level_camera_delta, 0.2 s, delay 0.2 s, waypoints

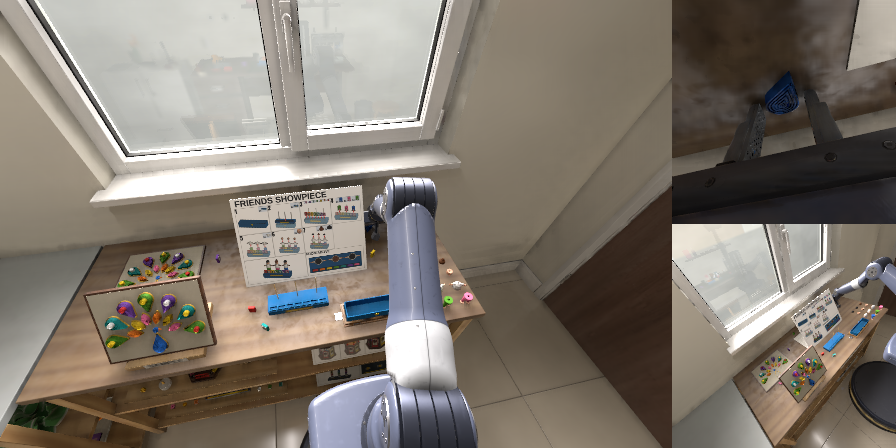R 135 765 761, -11 86 49, -98 0 -21, 42. Base. Camera 785, 0 71 71, 100 0 0

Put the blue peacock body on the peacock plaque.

R501500500500499499484 B500499500
